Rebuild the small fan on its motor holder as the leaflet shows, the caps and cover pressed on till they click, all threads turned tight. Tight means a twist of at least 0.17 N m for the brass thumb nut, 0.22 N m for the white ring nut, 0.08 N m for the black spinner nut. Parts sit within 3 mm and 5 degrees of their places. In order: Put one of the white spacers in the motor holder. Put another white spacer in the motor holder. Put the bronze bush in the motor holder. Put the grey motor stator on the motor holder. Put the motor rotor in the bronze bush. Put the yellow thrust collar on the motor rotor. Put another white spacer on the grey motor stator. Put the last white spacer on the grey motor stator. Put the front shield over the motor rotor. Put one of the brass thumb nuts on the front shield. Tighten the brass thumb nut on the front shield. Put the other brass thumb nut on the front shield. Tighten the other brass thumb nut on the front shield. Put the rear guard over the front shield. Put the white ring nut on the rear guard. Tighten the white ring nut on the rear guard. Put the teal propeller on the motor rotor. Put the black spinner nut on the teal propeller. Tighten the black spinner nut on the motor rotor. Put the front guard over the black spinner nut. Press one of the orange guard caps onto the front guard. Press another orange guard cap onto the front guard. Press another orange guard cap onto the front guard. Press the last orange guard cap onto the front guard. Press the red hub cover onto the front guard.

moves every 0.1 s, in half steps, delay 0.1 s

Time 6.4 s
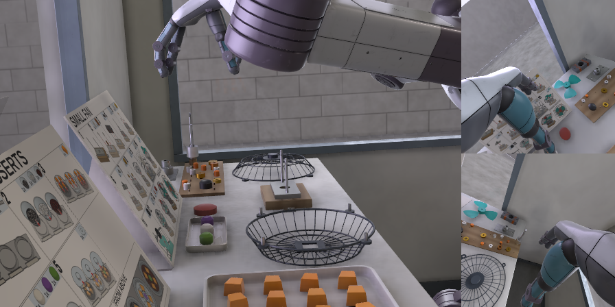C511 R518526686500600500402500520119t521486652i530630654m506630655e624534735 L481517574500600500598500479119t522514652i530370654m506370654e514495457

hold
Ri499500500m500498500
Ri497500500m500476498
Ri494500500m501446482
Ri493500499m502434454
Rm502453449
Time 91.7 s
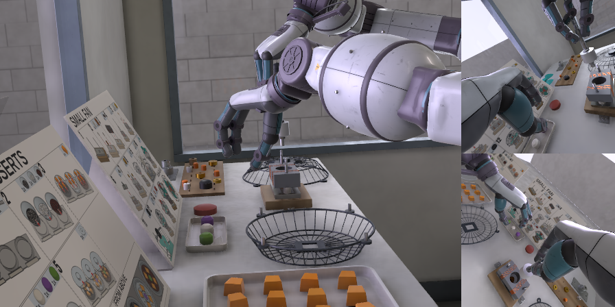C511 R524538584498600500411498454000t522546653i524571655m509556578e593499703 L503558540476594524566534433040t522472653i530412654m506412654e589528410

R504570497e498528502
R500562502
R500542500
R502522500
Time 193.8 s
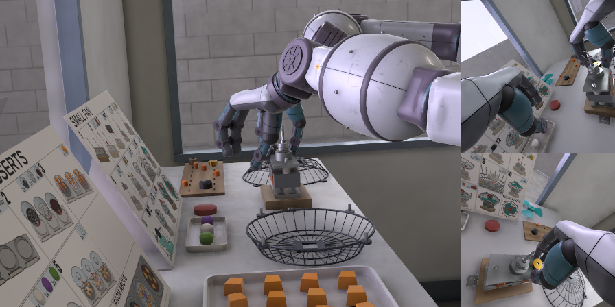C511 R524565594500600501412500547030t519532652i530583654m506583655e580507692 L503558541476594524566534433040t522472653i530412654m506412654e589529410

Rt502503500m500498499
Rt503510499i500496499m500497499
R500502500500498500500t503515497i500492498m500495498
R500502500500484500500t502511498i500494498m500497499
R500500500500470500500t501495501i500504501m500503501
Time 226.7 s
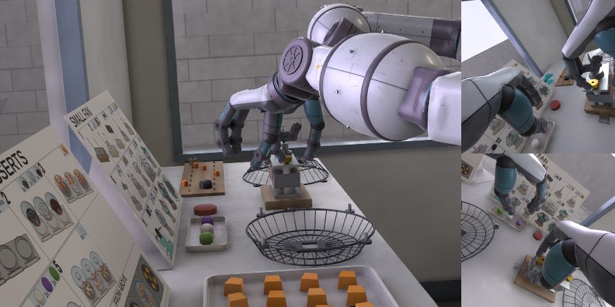C511 R530564570499600500400499495021t522531653i524592655m509554593e575501686 L503558540476594525566534433040t522472653i530412654m506412654e590528410

R454502514i499492499
R454500480i500497500
R471502448i500499500e462492454
R491500437i500501500e458490446
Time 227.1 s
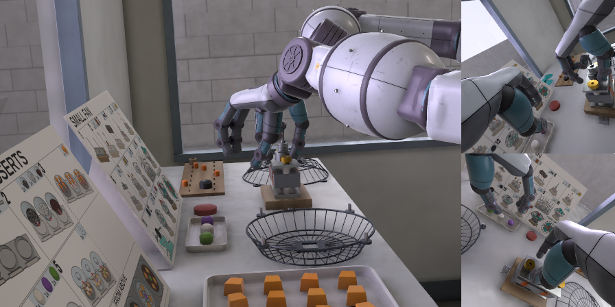C511 R521564573500600500400500496022t518527653i523584655m509554593e575502686 L503558541476594524566534433040t522472653i530412654m506412654e589528411

R516500440t507507500e466488453
R533500458t506510499
R547500492t502504500
R548502522t500501500
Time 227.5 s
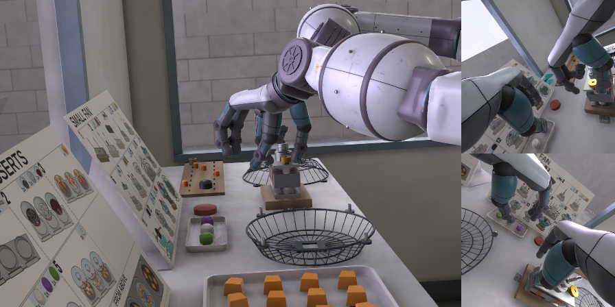C511 R525564563500600500400500496018t522531653i523585654m509554593e570501679 L503558540476594524566534433040t522472653i530412654m506412654e590528410

R531500549t499499500
R509500561e544500555
R479500556t499499500
R461502547i498493499
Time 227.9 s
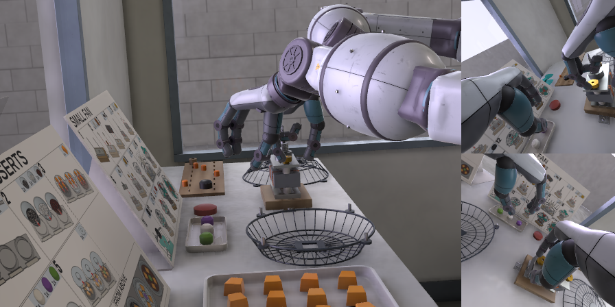C511 R530564570499600500400499495022t522531653i524592655m509554593e575501686 L503558540476594524566534433040t522472653i530412654m506412654e590528410

R454500514i499492499
R454500480i500497500
R471502448i500499500
R491500437i500501500e458490446
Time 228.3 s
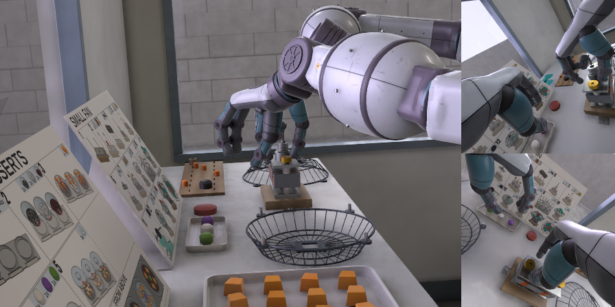C511 R521564573500600500400500496022t518527653i523584655m509554593e575502686 L503558541476594524566534433040t522472653i530412654m506412654e589528411

R516500440t507508500
R531500456t506511499
R529500479t502504500
R515500493t499500500
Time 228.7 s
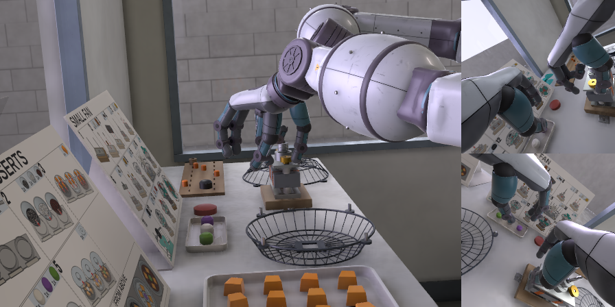C511 R525564563500600500400500496017t523532653i523585655m509554593e569501678 L503558540476594524566534433040t522472653i530412654m506412654e589529410

hold
hold
hold
hold
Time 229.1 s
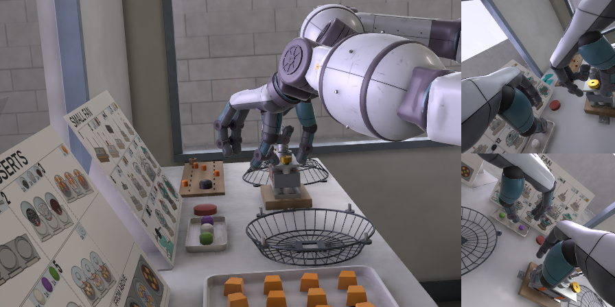C511 R526564562500600500400500496018t521531653i523585655m509554593e569501678 L503558541476594524566534433040t522472653i530412654m506412654e589529410

R519500515
R534500531
R529500552e539496550
R509500561
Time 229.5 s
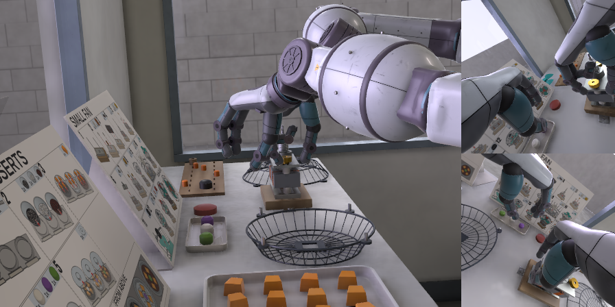C511 R529564565500600500400500496018t521531653i523585655m509554593e571501681 L503558540476594525566534433040t522472653i530412654m506412654e589529410

R479500556
R463504547i499492499
R453502512i500491499
R454500480i500497500
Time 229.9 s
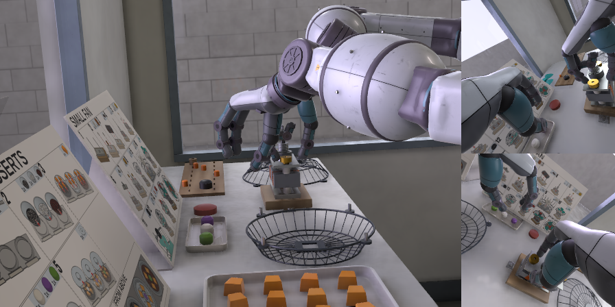C511 R525564576500600500400500496018t521531653i523586655m509554593e578502690 L503558541476594524566534433040t522472653i530412654m506412654e590528410

R471500448i499500500e462490454
R491500437i500501500
R516500440t507507500i500501500
R533502458t507511499
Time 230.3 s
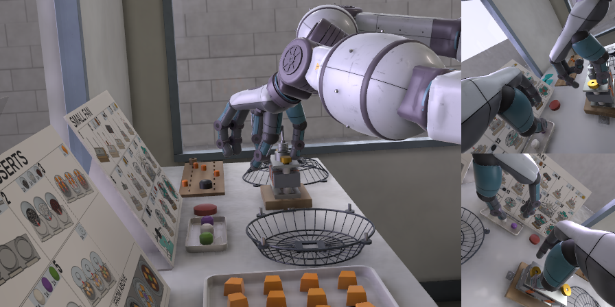C511 R521564567500600500400500496023t519526654i523585655m509554593e571501680 L503558541476594524566534433040t522472653i530412654m506412654e590528410

R547502492t502504499
R548500522t500501500e518496523
R531498549t499498500e537496548
R509500561e544502555
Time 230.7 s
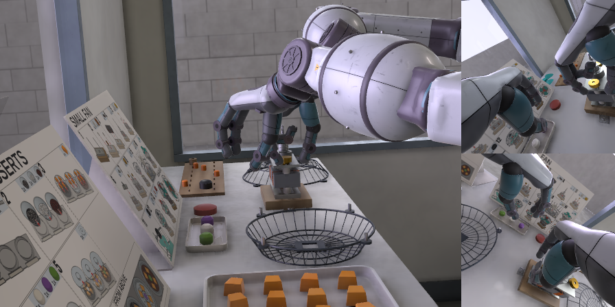C511 R530564566500600500400500496017t522532653i523585655m509554593e573501684 L503558540476594524566534433040t522472653i530412654m506412654e589528410

R479500556e539504548
R461502547
R454500514i499492499
R454500480i500497499
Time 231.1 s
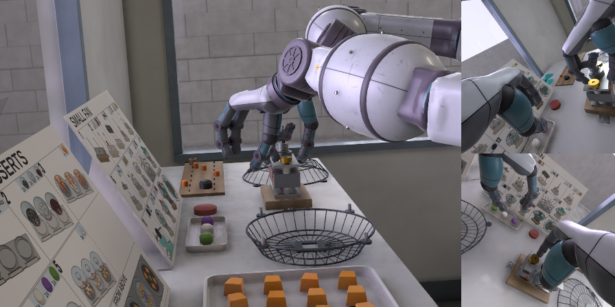C511 R525564576500600500400500496019t522530653i523586655m509554593e578502690 L503558541476594524566534433040t522472653i530412654m506412654e589528410

R469502449i500499500
R491500437i500501500e459492448
R516500440t506508500e466488455
R535502457t506511499
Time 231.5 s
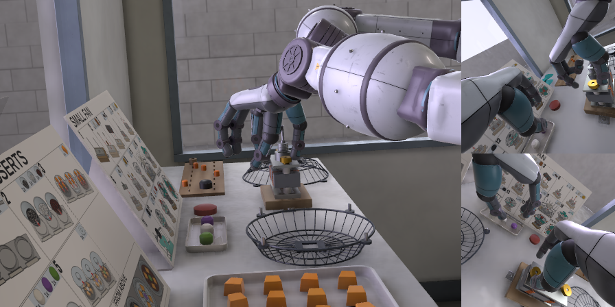C511 R521564567501600500400501496024t519525653i523585655m509554593e571501681 L503558541476594524566534433040t522472653i530412654m506412654e589528410

R547500492t502504500
R549500524t500501500
R531498549t499499500
R508500559e541502552
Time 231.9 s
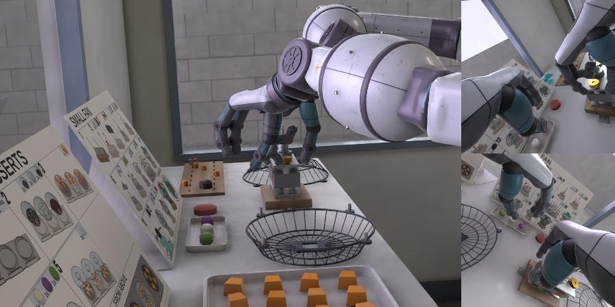C511 R530564566500600500400500496017t522532653i523585655m509554593e573501684 L503558540476594524566534433040t522472653i530412654m506412654e590528410

R479502556e540502544 Le500498498
R462506549i498493499e525506528
R454500514i499492499
R456502479i500497500
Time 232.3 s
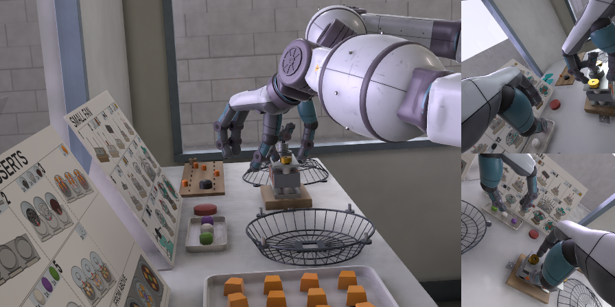C511 R525564576500600500400500496019t522531653i522586655m509554593e578502690 L503558541476594524566534433040t522472653i530412654m506412654e589528410

R469500449i500499500e462494454
R489500437i500501500e458490444
R516500440e466488455
R535502457t506511499
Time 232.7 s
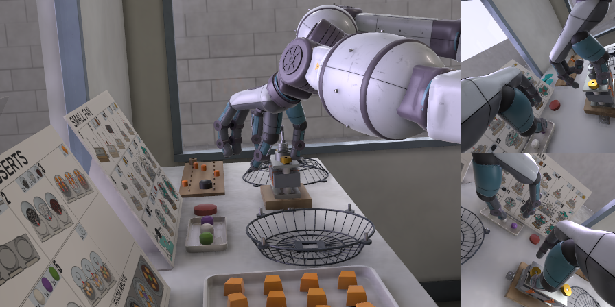C511 R521564568501600500400501496027t517522654i523585655m509554593e573501683 L503558541476594524566534433040t522472653i530412654m506412654e589528410

R547500492t502504500
R548500522t500501500
R531498549t499499500
R509500561e544502555
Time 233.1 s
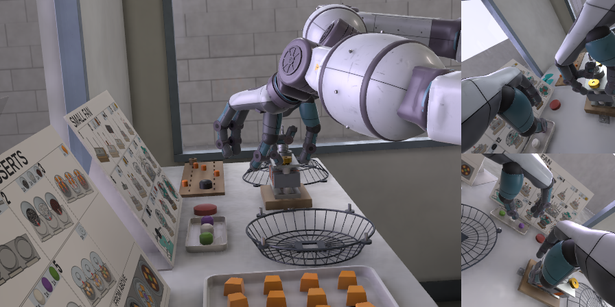C511 R530564566500600500400500496017t522532653i523585655m509554593e573501684 L503558540476594524566534433040t522472653i530412654m506412654e589528410

R478502559
R462504549i498493499
R454504514i499492499
R454500478i500498500
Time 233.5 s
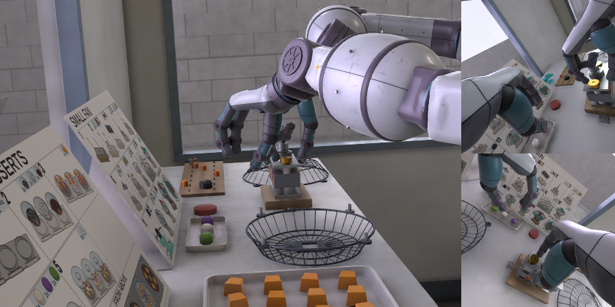C511 R527564575500600500400500496019t522531653i523587655m509554593e578502690 L503558540476594525566534433040t522472653i530412654m506412654e590528410

R471500448e462492454
R491500437i500501500e458490446
R516500440e466488455
R533502458t506510500
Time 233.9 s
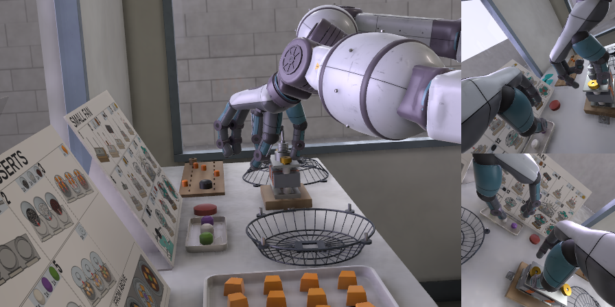C511 R521564567501600500400501496023t519526653i523585655m509554593e571501680 L503558541476594524566534433040t522472653i530412654m506412654e590528410

R547500492t502503500
R548502522t500501500
R531500549t499499500
R509500561e544500555
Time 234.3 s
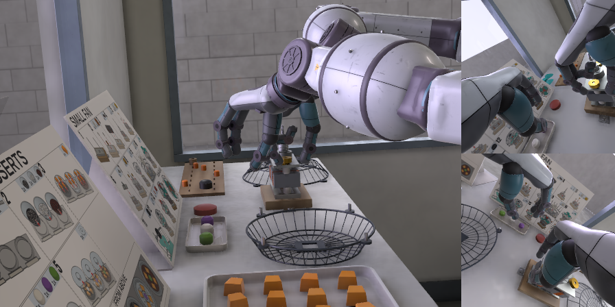C511 R529564565500600500400500496018t522532653i523585655m509554593e571501681 L503558540476594525566534433040t522472653i530412654m506412654e590528410

R479500556
R461504547i499493499
R454502514i499491499
R454500480i500498500
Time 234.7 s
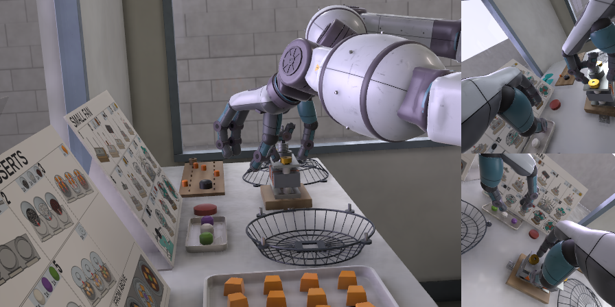C511 R525564576500600500400500496019t522531653i523586655m509554593e578502690 L503558541476594524566534433040t522472653i530412654m506412654e589528410

R471500448
R491500437i500501500e458492444
R516502440t508508500e466488453
R533502458t508511499
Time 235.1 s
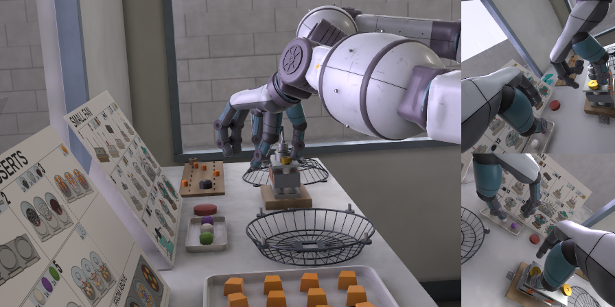C511 R521564567501600500400501496024t519526654i523585655m509554593e571501680 L503558541476594524566534433040t522472653i530412654m506412654e590528410

R547502492t502503500
R546498522t499500500
R531498549
R508500559e541502550
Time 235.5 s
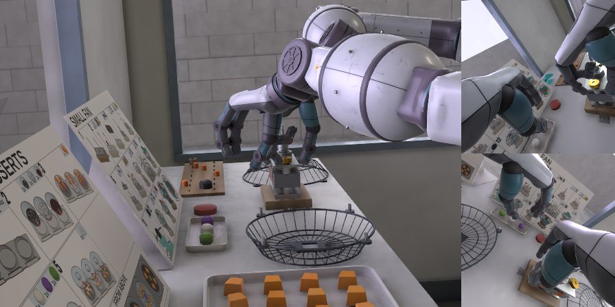C511 R530564566500600500400500496018t522531653i523585655m509554593e573502684 L503558540476594525566534433040t522472653i530412654m506412654e589528410

R480500546e531500537
R466506528e513498516
R474506504i499493499e495500495
R488502488
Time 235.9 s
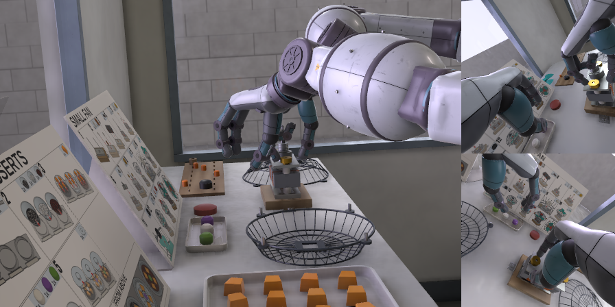C511 R526564573500600500400500496019t521531653i523586655m509554593e577501688 L503558541476594524566534433040t522472653i530412654m506412654e589528410

Ri500499500
R499498492
Ri500501500
R500500500
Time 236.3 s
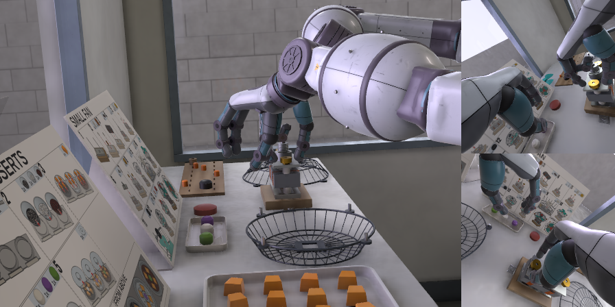C511 R525564571500600500400500496018t521531653i523585655m509554593e575501686 L503558540476594524566534433040t522472653i530412654m506412654e589528410

hold
R500496498500494500500
R502488498500482500500
R502484500500466500500
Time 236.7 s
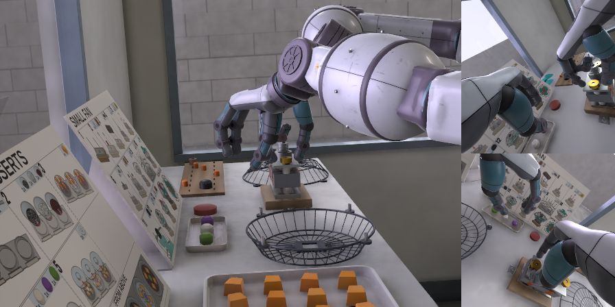C511 R525564571500600500400500495018t521531653i523585655m509554593e575501687 L503558540476594524566534433040t522472653i530412654m506412654e589528410

R502486500500452500500
R502492500500444500500e533508537
R502496498498444498500e532504535
R502496498498450498500 Le500502500
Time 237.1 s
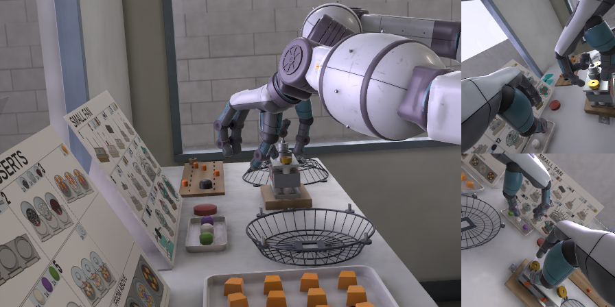C511 R526562571500600501406500466018t521531653i523585655m509554593e580502692 L503558541476594524566534433040t522472653i530412654m506412654e589528410

R502498500498462498500
R500500500498476500500
R498496500498488500500
hold
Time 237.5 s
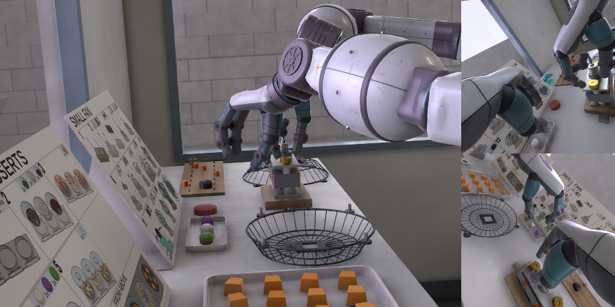C511 R526561571500600501418500442018t521531653i523585655m509554593e584504696 L503558541476594524566534433040t522472653i530412654m506412654e589528410

hold
hold
hold
R500500500t500495501i500507502m500500505
Rt500482502i500520502m499503523
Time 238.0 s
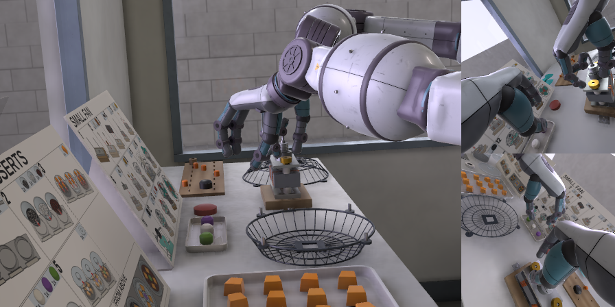C511 R526561571500600500420500441020t521530654i523587655m509554594e584504696 L503558541476594524566534433040t522472653i530412654m506412654e589528410

Rt500469501i502529501m497528550
Rt500465498i506535497m497567553
Rt500472496i507524497m499563534
Ri505513497m500542509
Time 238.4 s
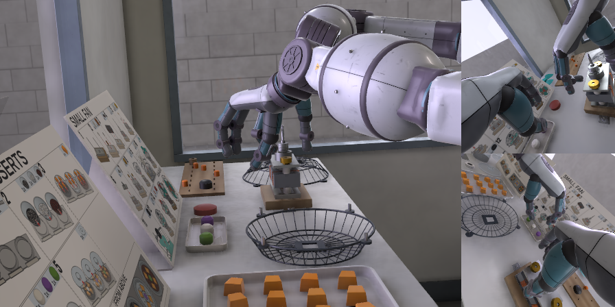C511 R526561570500600500420500441105t521493653i528626654m505610654e584504696 L503558541476594524566534433040t522472653i530412654m506412654e589528410

Rm500520500
hold
hold
Rt500509502i500500499m500494500
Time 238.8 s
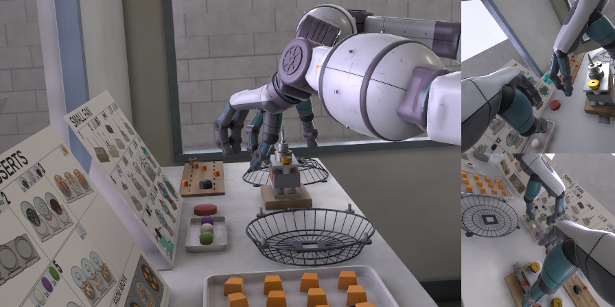C511 R526561570500600500420500441119t521486652i530625655m506630655e584504696 L503558541476594524566534433040t522472653i530412654m506412654e589528410

Rt500513502i500497500m500489500
Rt500514501i500494499m500488500
Rt500512500i500496498m500490500
Rt500510500m500490500
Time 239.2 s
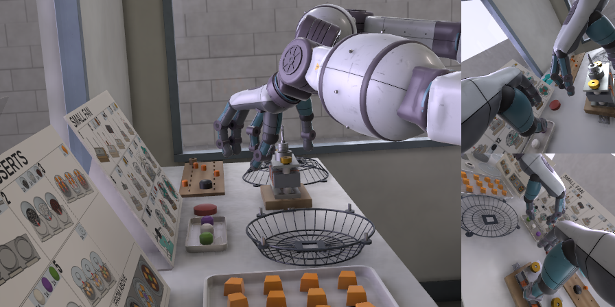C511 R526561570500600500420500441094t521502653i529616656m506617654e584504696 L503558541476594524566534433040t522472653i530412654m506412654e589528410

Rt500510500i500496499m500489500
Rt500511500i500493500m500489500
Rt500511500i500490500m500489500
Rt500510500i500490500m500489500
